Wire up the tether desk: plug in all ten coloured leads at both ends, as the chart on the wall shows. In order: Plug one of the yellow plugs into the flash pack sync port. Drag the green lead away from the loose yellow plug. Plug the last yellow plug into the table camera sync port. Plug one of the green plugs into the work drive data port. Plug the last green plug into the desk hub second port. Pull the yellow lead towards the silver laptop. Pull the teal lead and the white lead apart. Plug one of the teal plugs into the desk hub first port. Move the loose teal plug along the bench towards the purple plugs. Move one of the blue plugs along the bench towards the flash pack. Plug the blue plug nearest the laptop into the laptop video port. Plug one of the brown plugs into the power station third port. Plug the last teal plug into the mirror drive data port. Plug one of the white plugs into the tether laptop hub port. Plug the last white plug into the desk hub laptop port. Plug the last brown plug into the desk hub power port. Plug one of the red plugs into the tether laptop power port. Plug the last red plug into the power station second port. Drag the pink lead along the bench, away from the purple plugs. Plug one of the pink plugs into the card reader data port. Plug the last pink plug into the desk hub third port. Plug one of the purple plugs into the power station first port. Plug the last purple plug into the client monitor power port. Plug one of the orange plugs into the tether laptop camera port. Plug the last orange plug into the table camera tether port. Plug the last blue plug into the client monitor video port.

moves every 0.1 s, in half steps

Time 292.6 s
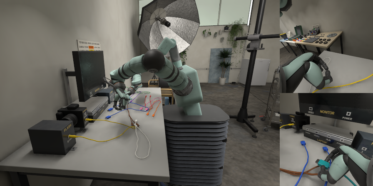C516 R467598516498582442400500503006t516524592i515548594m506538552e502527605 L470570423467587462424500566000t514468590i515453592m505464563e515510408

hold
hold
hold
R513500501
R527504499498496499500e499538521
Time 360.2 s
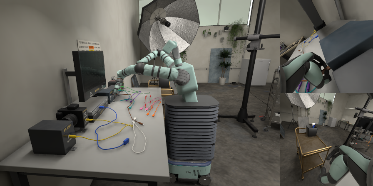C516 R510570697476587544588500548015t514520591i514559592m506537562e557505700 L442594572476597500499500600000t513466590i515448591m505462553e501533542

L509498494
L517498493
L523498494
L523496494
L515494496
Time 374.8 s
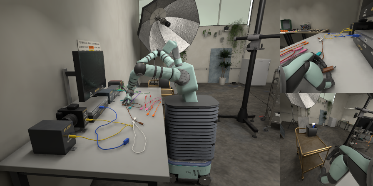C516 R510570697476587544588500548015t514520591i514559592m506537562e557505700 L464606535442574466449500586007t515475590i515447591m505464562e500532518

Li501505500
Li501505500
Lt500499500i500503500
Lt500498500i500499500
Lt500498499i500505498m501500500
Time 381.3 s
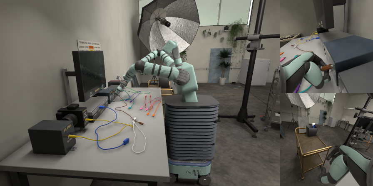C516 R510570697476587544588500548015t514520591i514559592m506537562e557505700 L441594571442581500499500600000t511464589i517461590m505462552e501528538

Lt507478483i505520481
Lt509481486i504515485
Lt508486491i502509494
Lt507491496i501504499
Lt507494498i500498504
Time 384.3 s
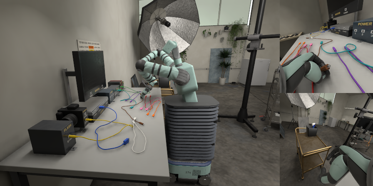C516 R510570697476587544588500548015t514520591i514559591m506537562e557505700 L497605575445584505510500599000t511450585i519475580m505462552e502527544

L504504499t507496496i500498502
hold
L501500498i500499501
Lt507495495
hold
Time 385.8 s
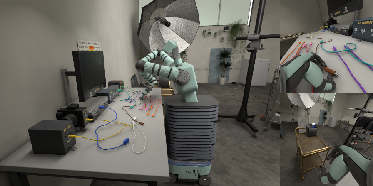C516 R510570697476587544588500548015t514520591i514559592m506537562e557505700 L498606575445584506511500599016t515481591i514442592m505463563e502528544

Lt500499499i500503499m500500499
Lt499493498i501506498m500500497
Lt500488497i502510496
Lt500489497i502509496m500500497
L502494499t499502501i499495502m500500502
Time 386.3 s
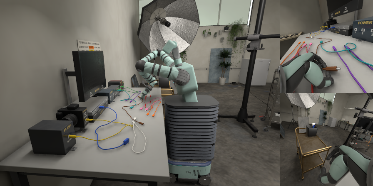C516 R510570697476587544588500548015t514520591i514559592m506537562e557505700 L498606575445584506511500599001t515471588i516451588m505463559e502528544

L502480499t499507502i498491504m500500502
L505464497501500502500t499509503i498490504
L522458496503500510500t500503501i499497501m500500501
L536460494503500520500i500500499
L536470494501500520500i500502499
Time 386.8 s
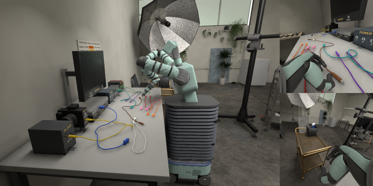C516 R510570697476587544588500548015t514520591i514559592m506537562e557505700 L502597575437578507511499599013t514478591i514442592m505463562e505522546

L528484497500498515500e512488530
L518492497500498508500e510490522
L512494497
L507496496
hold
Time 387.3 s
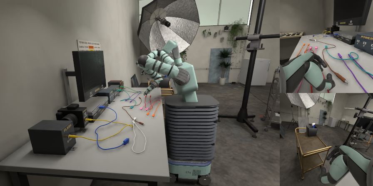C516 R510570697476587544588500548015t514520591i514559591m506537562e557505700 L506596574434574507510500599012t514478590i514443592m505463562e507519550

hold
hold
L502498499501500502500
hold
hold
R502500477502502501500t500502500i500498500 L501476496
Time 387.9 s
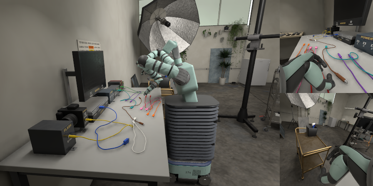C516 R510570696476587544588500548015t514520591i514559591m506537562e557505700 L506595574433574507510500599012t514478590i514443592m505463562e507519551

R502504454t501503499i501497499 L495454489499498498500
R502508429505504503500t500502500i500498500 L472450464501488496500
R501512411505508505500t501503499i501497499 L451454441501478496500
R499516403505508503500t501507498i501493498m500500497 L440464429499474496500
R499516403507508502500t500499500i500501500m500499500 L437470428499472496500
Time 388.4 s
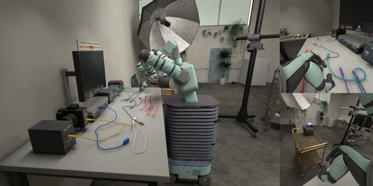C516 R509574674476583550590500543006t515526589i515553590m506537561e543506690 L494584561436577496494500600012t514478590i514443592m505463562e508509534

R499516405507508502500t500498501i499503501m500500501 L437472428500470494500
R499516405505508505500 L437472426500470494500e509494425
R501514402505508505500 L440472423501470496500
R501514402505506503500 L445474419501470496500
R499516403505506503500 L462474413501470496500
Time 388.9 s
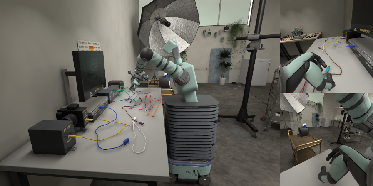C516 R508579648478578558593500537012t514522591i514557591m506537562e525512672 L477577539445581480465500594012t514478590i514443592m505463562e512506513

R499516405505508503500e456528413 L481476406501470496500
R501516404505508505500e465524408 L503480404503470495500
R500516409505508505500e476516405 L522482405503468495500
R499512428503506503500 L533484406501468496500
R501506450502502501500 L537484407501470496500
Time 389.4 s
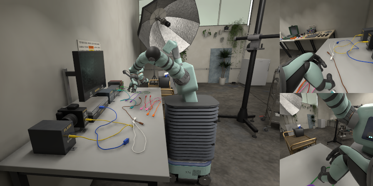C516 R508583625480574564595500530012t514522591i514557591m506537562e517517648 L481573512457585468440499580012t514478590i514443592m505463562e521504494

R502502477 L538484409503470495500
L537486413503470495500
L529488432501478496500
L520490453499486498500
L512492476
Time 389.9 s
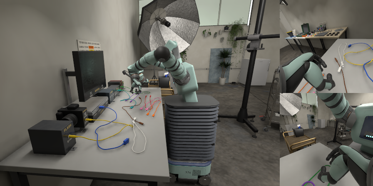C516 R508584623480574564595500531012t514522591i514557591m506537562e516518645 L488571493467587464425499566012t514478590i514443592m505463562e533505480

hold
hold
hold
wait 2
R503498503
R503500505 L501494504
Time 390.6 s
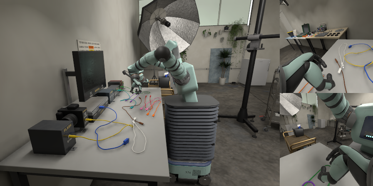C516 R508584623479574564595500531012t514522591i514557591m506537562e516518645 L488571492467587463425500566012t514478590i514443592m505463562e534505480

hold
L503496503
hold
hold
B500503500
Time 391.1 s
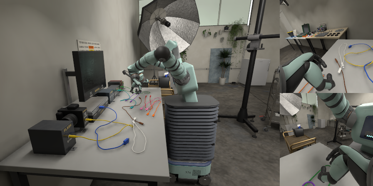C516 R508584623479574564595500531012t514522591i514557591m506537562e516519645 L488570493467587463425500566012t514478590i514443592m505463562e534505480

B500512500
B500525500
B500538500
B500548500
B500555500
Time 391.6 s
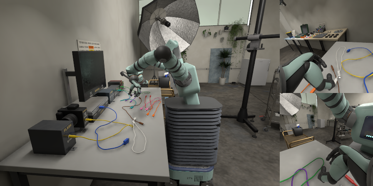C516 R506584604479574564595500531012t514522591i514557591m506537562e514519629 L486570474467587463425500566012t514478590i514443592m505463562e532505464

B500559500
B500560500
B500558500
B500553500
B500546500
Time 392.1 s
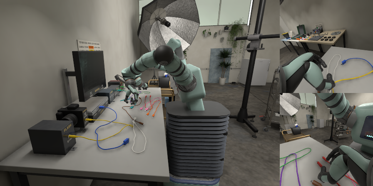C516 R502584572480574564595500531012t514522591i514557591m506537562e511519598 L483571442467587463425499566012t514478590i514443592m505463562e529505432

B500535500
B500523500
R503498510 B500510500
hold
hold
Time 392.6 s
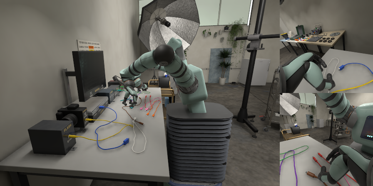C516 R502584565480574564595500531012t514522591i514557591m506537562e510518588 L482570435467587463425500566012t514478590i514443592m505463562e527505422

hold
L502500493500498500500
hold
hold
hold
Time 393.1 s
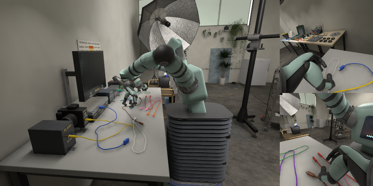C516 R501584565480574564595500531012t514522591i514557591m506537562e510518587 L482571434467587462424500565012t514478590i514443592m505463562e527505421

R499516513
R495534520
R492540523
R494536522
R498524515498500501500
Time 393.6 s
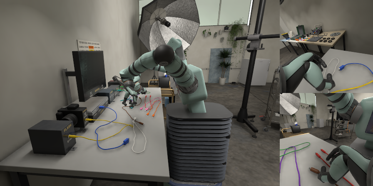C516 R499593570480574564595500530012t514522591i514557591m506537562e508524590 L482571434467587462424500565012t514478590i514443592m505463562e527505422

R500510508
R502502506
R503500503
hold
hold
hold
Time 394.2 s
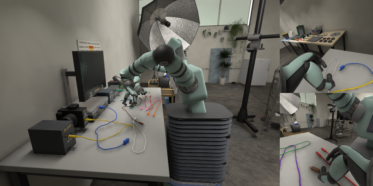C516 R499595570480575564595500530012t514522591i514557591m506537562e507526591 L482570434467587462424500565012t514478590i514443592m505463562e527505422

R496514518500504500500
R490530532
R487536537501502502500
R488534534
R496528522
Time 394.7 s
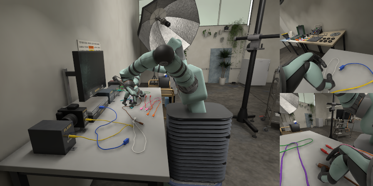C516 R496602577481574564596500528012t514522591i514557591m506537562e507531595 L482570434467587462424500565012t514478590i514443592m505463562e527505422

R500522508
R502514501
hold
R502500501
Rm499499500
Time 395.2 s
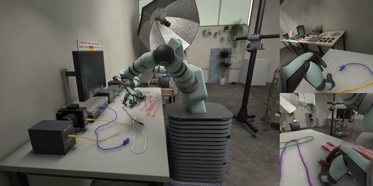C516 R496606578481574564596501528012t514522591i514557591m506537562e506533595 L482570434467587462424500565012t514478590i514443592m505463562e527505422

hold
hold
Rm500500501
hold
hold
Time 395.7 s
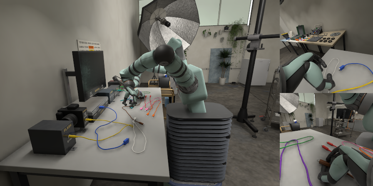C516 R496606578481574564596501528011t514522591i514557591m505536562e506533595 L482570434467587462424500565012t514478590i514443592m505463562e527505422

hold
Rt500503500i500497500
Rt500505500i500495500
hold
Ri500495500
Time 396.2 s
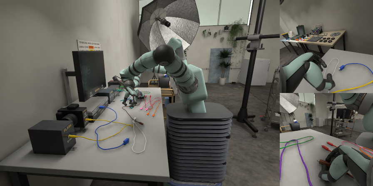C516 R496606578481574564596501528005t515527591i515553592m505536562e506533595 L482570434467587462424500565012t514478590i514443592m505463562e527505422

Ri501495500
Rt500501500i501495500
Rt500502500i501495500
Rt501503498i501495498
Rt502513492i503486491m500500498
